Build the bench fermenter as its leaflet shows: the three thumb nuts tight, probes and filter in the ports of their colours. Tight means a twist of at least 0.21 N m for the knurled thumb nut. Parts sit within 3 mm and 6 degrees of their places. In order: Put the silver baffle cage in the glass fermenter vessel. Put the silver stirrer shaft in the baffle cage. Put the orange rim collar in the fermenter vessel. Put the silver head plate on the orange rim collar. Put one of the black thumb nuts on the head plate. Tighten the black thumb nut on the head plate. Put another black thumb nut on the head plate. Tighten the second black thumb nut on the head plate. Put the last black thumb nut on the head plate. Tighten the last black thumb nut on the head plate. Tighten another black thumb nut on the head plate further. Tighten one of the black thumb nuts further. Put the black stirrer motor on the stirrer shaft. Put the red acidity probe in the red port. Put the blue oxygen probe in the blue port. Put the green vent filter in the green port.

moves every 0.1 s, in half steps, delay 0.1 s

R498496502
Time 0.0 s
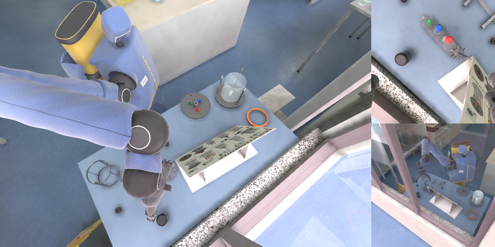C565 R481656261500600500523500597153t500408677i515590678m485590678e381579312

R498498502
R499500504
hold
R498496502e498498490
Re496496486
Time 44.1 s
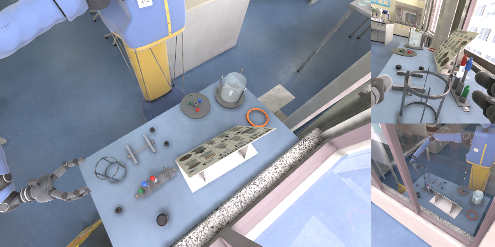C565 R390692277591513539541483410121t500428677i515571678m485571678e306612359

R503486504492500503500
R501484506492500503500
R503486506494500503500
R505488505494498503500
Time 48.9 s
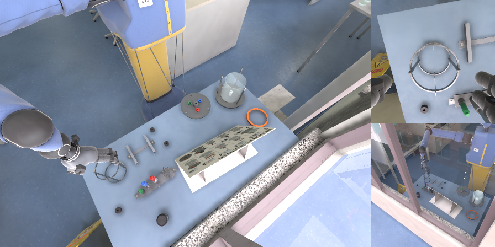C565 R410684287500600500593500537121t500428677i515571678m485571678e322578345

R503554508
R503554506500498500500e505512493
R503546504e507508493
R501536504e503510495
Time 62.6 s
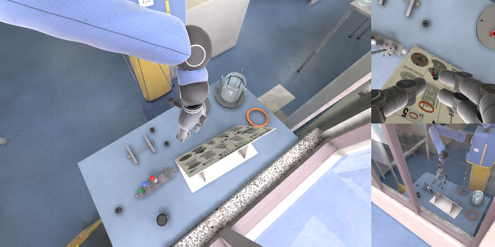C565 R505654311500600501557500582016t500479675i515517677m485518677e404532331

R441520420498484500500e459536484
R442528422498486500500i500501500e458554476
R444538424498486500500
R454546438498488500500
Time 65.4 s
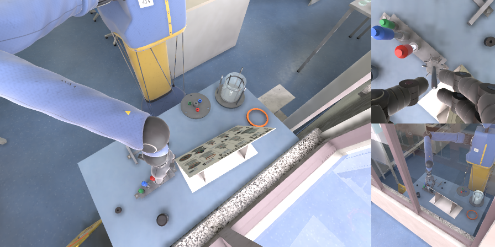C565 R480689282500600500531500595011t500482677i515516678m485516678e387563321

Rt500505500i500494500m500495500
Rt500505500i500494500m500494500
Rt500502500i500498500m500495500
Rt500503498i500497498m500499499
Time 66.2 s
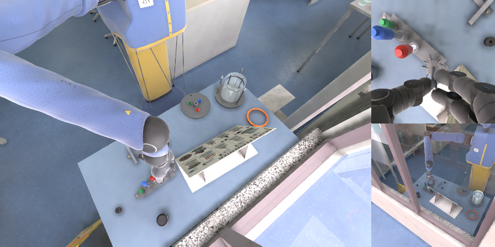C565 R480689282500600500531500595000t500489676i515510679m485507677e387563321

hold
R500478502t500505498i500493497m500499499
R500456502t500509496i500490496m500496498
R501430506t500513494i500487494m500493497
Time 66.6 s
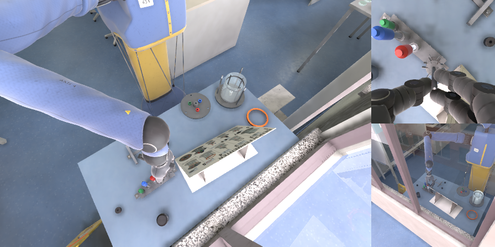C565 R480688282499600500531500595000t500489676i515510679m485506677e387562321

R503412510e496460513
R515400520i500487494e502454514
R528398536e510452515
R538408553t500511495i500486494e520456513
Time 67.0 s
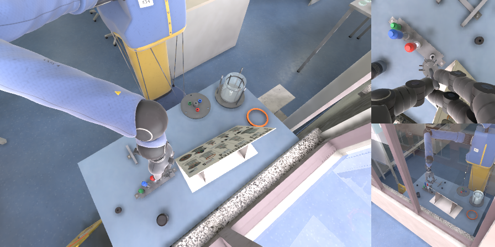C565 R481671284500600500531500595000t500491676i515510679m485503676e385554324

R546418564e526458512
R556428572e537448517
R558434576e544438522
R559440580e545446519
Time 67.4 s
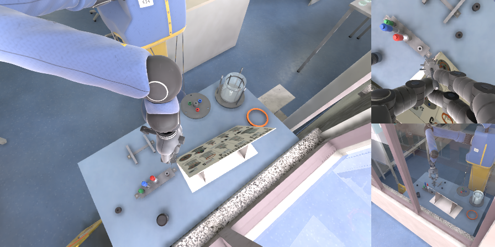C565 R491653296500600499531501595000t500491676i515510679m485503676e389543327

R559444582e543462514
R561452584e547468513
R562458586e554450524
R564458587e557448528
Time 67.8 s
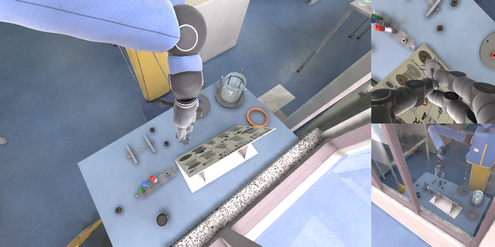C565 R503642313500600499531501595000t500491676i515510679m485503676e399532332

R564460589e556464520
R566464589e555478514
R564468587e557482514
R564472587e559484515
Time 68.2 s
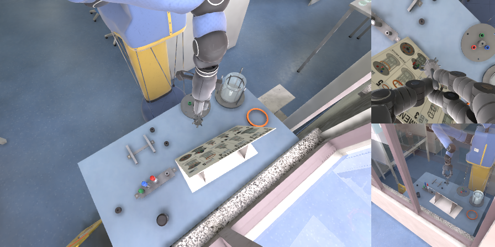C565 R517634331500600499532501595000t500491676i515510679m485503676e412522337

R566474589e563486517
R566476591e567488516
R566478591e567490518
R566480591e570492520
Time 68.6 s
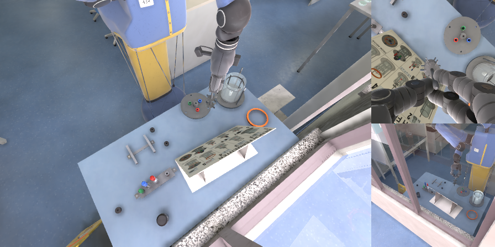C565 R533628352500600499532501595000t500491676i515510679m485503676e430516343

R566484591e572494521
R566488591e575494525
R566492591e575498527
R569494593e577502529
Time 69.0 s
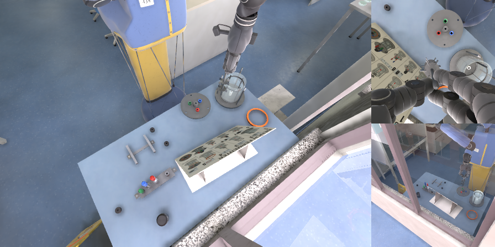C565 R546626368499600499532501595000t500491676i515510679m485503676e442514348

R569498593e579504528
R566506591e579508530
R566514589e581514530
R564526587e581522530
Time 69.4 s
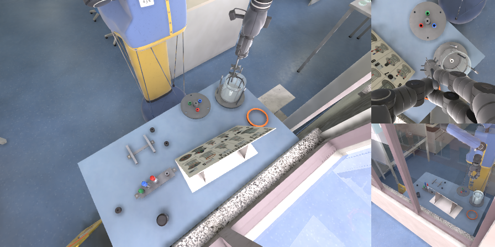C565 R561626388500600499532501595000t500491676i515510679m485503676e460514355

R559536582e579528526
R544550564t500510496i500485493e567534516
R529556542e549538503
R514550522e529536493
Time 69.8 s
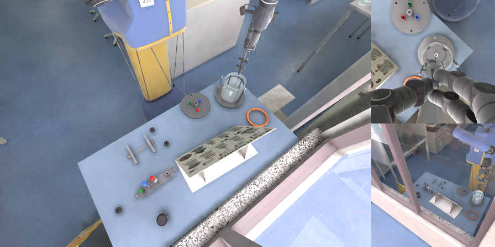C565 R573634404499600499532501595000t500491676i515510679m485503676e477519362

R503536508e515526490
R498518502e504516489
Re501508494
hold
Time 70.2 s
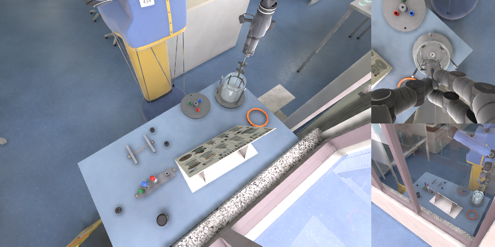C565 R575643406500600499532501595000t500491676i515510678m485503676e481524361

hold
R501514506
R501532506
R501554508
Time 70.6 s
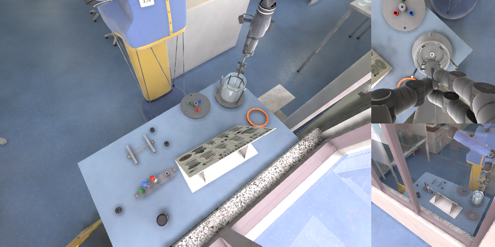C565 R575644406500600499531501595000t500491676i515510679m485503676e482525361

R501568508502500500500e522542486
R501576508
R499576506
R499570506
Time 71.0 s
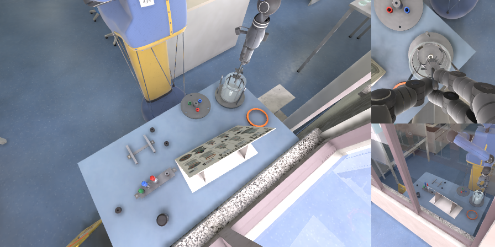C565 R575658407499600500531500595000t500491676i515510678m485503676e486533358

R501560504
R501544504e516528496
R501526504
R499510504
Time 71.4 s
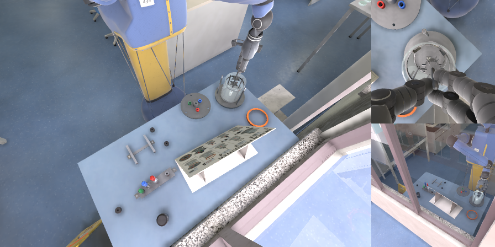C565 R575672407500600500531500595000t500491676i515510678m485503676e491542356

hold
R500498502
hold
hold
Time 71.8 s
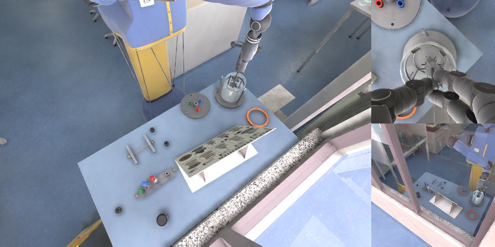C565 R575674408500600500531500595000t500491676i515510678m485503676e491543356

hold
R500498502
hold
hold
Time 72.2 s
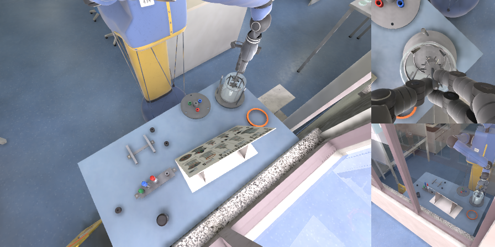C565 R575674408500600500531500595000t500491676i515510678m485503676e491543356

R500500502
R500502500
R500502500
R500502500
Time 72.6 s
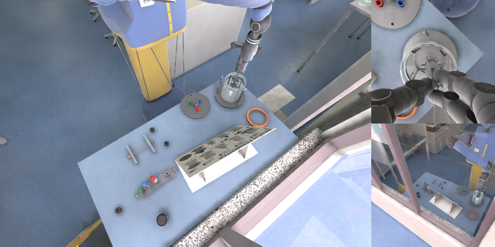C565 R575674407500600500531500595000t500491676i515510678m485503676e491543356

R500502502
R500504502
R500504502
R500504500
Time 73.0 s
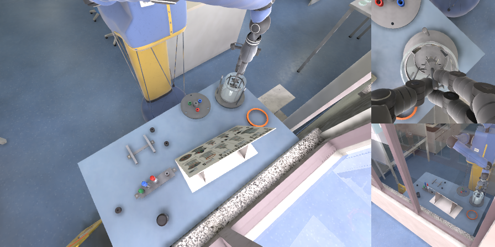C565 R575676407500600500531500595000t500491676i515510678m485503676e491544355

R500506502
R500508502
R501510504
R501514504
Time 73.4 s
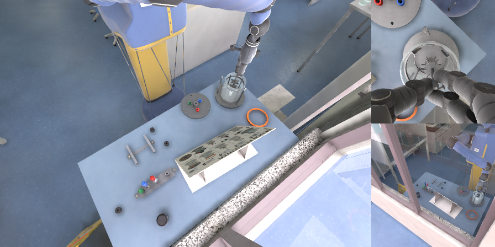C565 R575677406500600500531500595000t500491676i515510678m485503676e491545355

R502516500
R501518496
R501518496t500510496i500484492
R501520496
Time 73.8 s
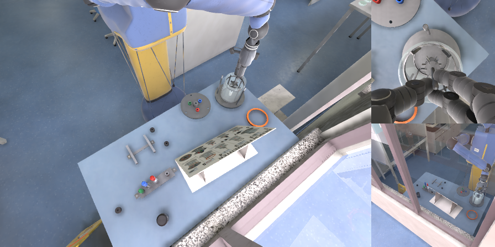C565 R575682406500600500531500595000t500490676i515510678m485503676e493549354

R503518495
R502514498
R502506500
R500500502
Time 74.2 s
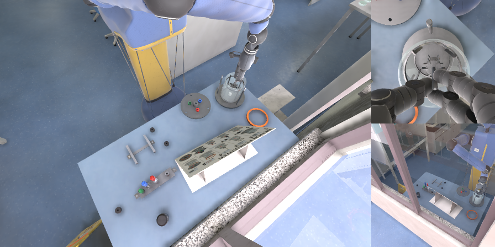C565 R576686404500600500531500595000t500490676i515509678m485503676e493551354

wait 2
Rt500508497i500489495m500497499
Rt500503499i500496499m500499500
R500498502t500499500i500501500m500501500
R501496504t500498500i500502500m500502500e501496504
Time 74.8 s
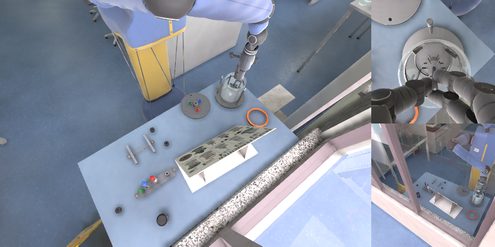C565 R576686404500600500531500595000t500490677i515510678m485503676e493551354

R501482504t500497500i500503500m500504500
R501464504t500496500i500504500m500505500
R502444502t500488500i500511500m500515501
R506434497500502500500t500481500i500518500m500523502
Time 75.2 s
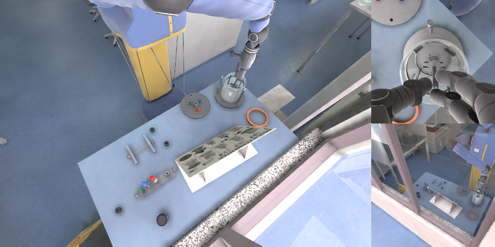C565 R576682404500600500531500595001t500487677i515513678m485506676e492548354

R519442481498508500500t500476500i500524500m500528502e491468509
R537460464498516500500t500474500i500527500m500530501e504484512
R556480445500522502500t500473499i500528499m500529500e515508508
R569500433500526502500t500473500i500528500m500529500e525526506
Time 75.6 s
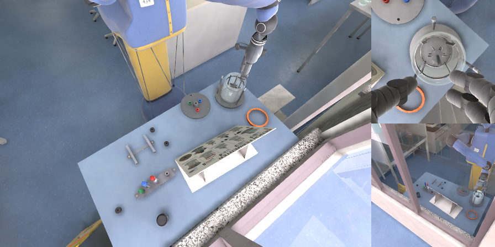C565 R581670398500600500539500592061t500457677i515541679m485540678e491542356

R572516428500528500500t500474500i500528500m500529500e531536507
R568530431498528498500t500476500i500525500m500526500e536544509
R565542435498526498500t500483499m500517499e542554510
R559552438498524498500i500508499e542560510
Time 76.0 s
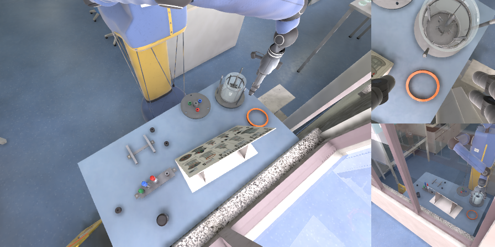C565 R596675383499600501557500582127t500425677i515575679m485574679e498551358

R554564445498522498500t500496500
R549574452498520498500
R541584461498516498500m500501500
R530588469498512498500
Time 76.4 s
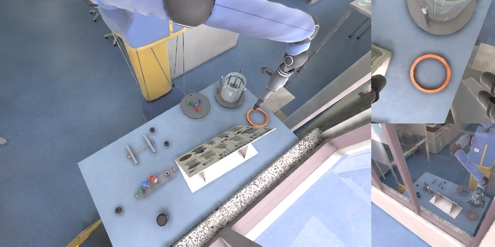C565 R606687372499600501568500573138t500419677i515579678m485579678e505562360

R519582481497508496500e527568506
R511570490497504496500e519552505
R504552497498502498500
R500536502
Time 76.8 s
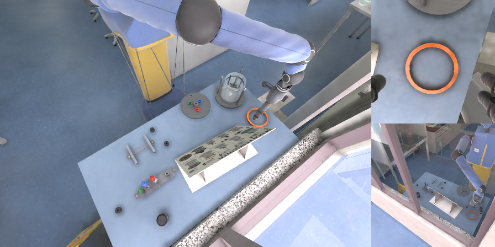C565 R611706366499600501573500568139t500418677i515579678m485580678e511577362

R498516502
R498504502
hold
hold
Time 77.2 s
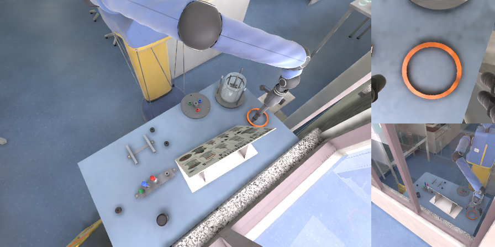C565 R611709366499600500573500568139t500418677i515579678m485580678e511578362

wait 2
R498498502
hold
R498498502
hold
R498498502
R498500502
R498510502500504500500
R500524500500506498500
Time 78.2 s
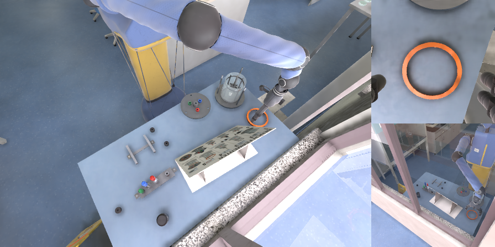C565 R611710366499600500573500568139t500418677i515579678m485580678e511579361

R500540500500508498500
R500550498500512498500
R500552500500512500500
R500546500500508500500
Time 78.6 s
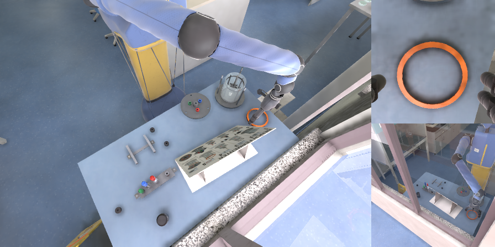C565 R611721365500600500579500562139t500418677i515579678m485580678e512588361

R500536502e509530507
R500522500e507516505
R498510502500500498500
hold
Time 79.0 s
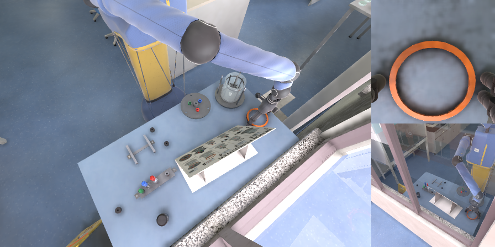C565 R611727365500600500580500561139t500418677i515579678m485580678e513591361

R498500502
hold
Rt500505500i500496500m500495500
Rt500506500i500495500m500494500
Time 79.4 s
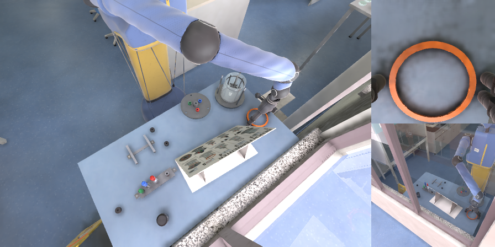C565 R611727365500600500580500561138t500418677i515578678m485579678e513591361

Ri500495500
Rt500505500i500495500m500494500
Ri500495500
Rt500504500
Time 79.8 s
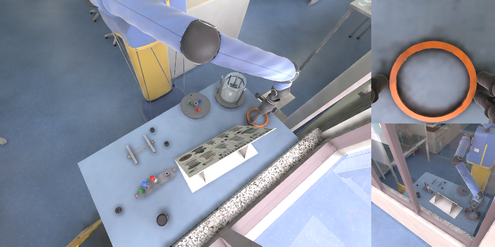C565 R611727365500600500580500560127t500423676i515572678m485571678e513591361

Rt500505500
Rt500505501
Rt500502501i500498500m500497500
Rt500505502i500495501m500494501
Rt500509502i500492501m500491501
Rt500510502
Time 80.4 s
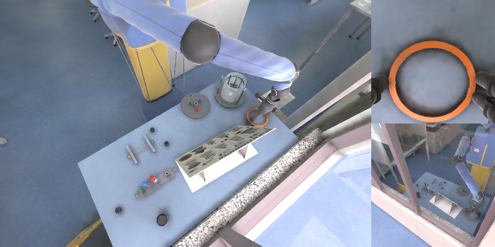C565 R611727365500600500580500561123t500424676i515570678m485570678e513591361

Rt500512502i500492501m500491501
Rt500512501i500492501
Rt500511501
hold
Rt500509502i500493501m500492501
R498496502t500507501i500495500m500494500
R498484502t500506501
R498468502i500496501m500495501
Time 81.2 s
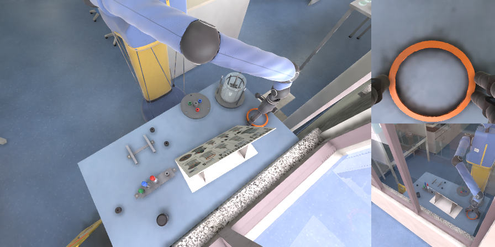C565 R611727365500600500580500561122t500425677i515569678m485569678e512591361

R498444502t500505501i500497501m500496501
R497422505t500504501m500497501
R495404507
R491394509500502502500t500507501i500495500m500494500e488432502
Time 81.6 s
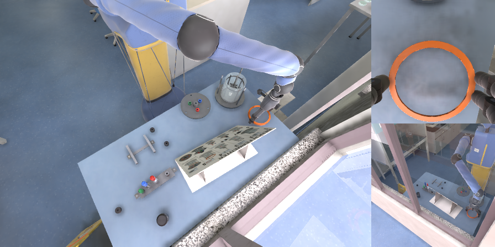C565 R611716365501600500580499561122t500425676i515569678m485569678e510584359

R486390516t500508501
R483390523500502502500i500494501m500494501
R476394528500504502500i500495501
R469398535500506502500t500506501i500496501m500495501e473438496
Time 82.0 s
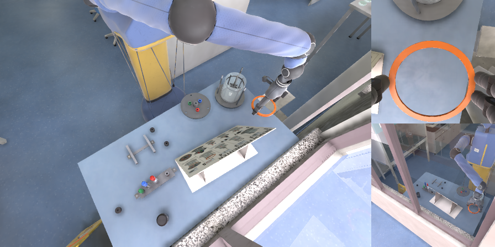C565 R608691369501600500581499559122t500425677i515569678m485569678e504565357

R460406545500506502500e469438495
R452414554502506502500t500507501i500494501m500494501e467444493
R443428563502508502500t500508501m500493501
R436444570501510504500
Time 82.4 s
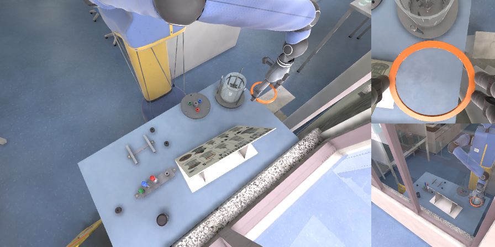C565 R600673377501600500583499556122t500425677i515569678m485569678e497554356

R429464580501512504500i500494500
R428484584502512502500e475470494
R429508580502510502500e482466503
R436524572501510504500e494490499
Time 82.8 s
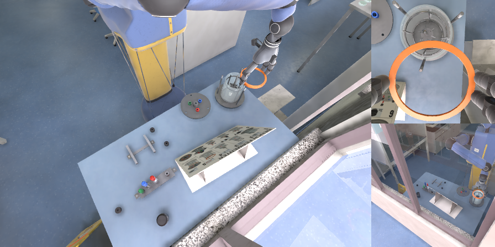C565 R584665395501600499588499548122t500425677i515569678m485569678e489544353

R450542558503508504500t500506501i500496501m500495501e503522491
R467550537502504502500
R483556519502502502500t500505501
R495554509t500506501
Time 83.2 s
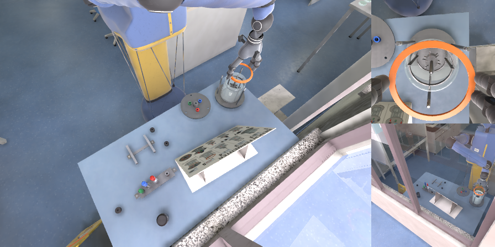C565 R575673405500600499590500544122t500425677i515569678m485569678e489548352

R501546506t500508501i500494500m500494500
R501532504
R501514504m500494500
Rt500507501i500495501
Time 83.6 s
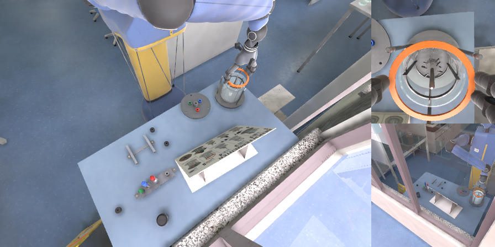C565 R574683405500600500590500544122t500425676i515569678m485569678e492555351

Rt500505501i500496501m500495501
Rt500504501i500497501m500496501
R500500502t500503500m500497500
R500508502498500500500t500504500
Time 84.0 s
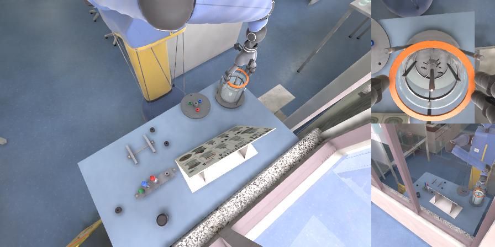C565 R574684405500600500590500544122t500424677i515569678m485569678e492556351

R500516502t500507501i500495501m500495501
R501518504498500498500t500507501i500496500
R501514504t500506501m500496501e506508501
R501512504m500495500e507504503
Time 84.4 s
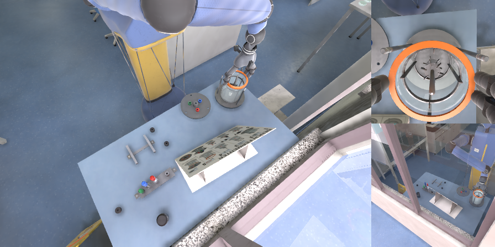C565 R574687405500600499590500544122t500425676i515569678m485569678e493557351

R500510502t500507501
R500508502t500506501
Rt500505501m500496501
R501498504t500504501i500497501m500497501
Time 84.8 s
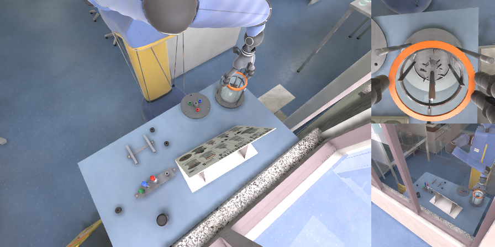C565 R574689405500600499590500544122t500425676i515569678m485569678e494558351

Ri500498501
Rm500497500
Rt500506501i500496500m500495500
Rt500508501i500494500m500494500
R501500504m500494501
Rt500507501i500495501
Rt500506501i500496501m500496501
Rt500505501i500497501
Rt500504501m500497501
Rt500502500i500498500m500498500
R501498504t500501500i500499500m500499500
Rt500499500i500501500m500501500
Rt500498500i500503500m500503500
R500490502t500496500i500504500m500504500
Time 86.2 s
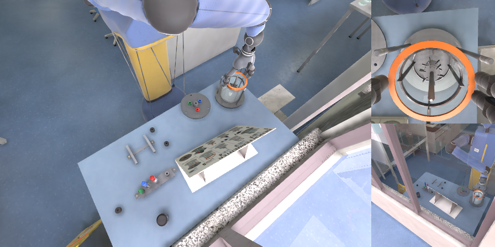C565 R574689405500600499590500544124t500423676i515570678m485569678e494558351

R500480502t500494500i500508500m500508500
R500466502t500497501m500507500
R501456504t500500501
R500452502
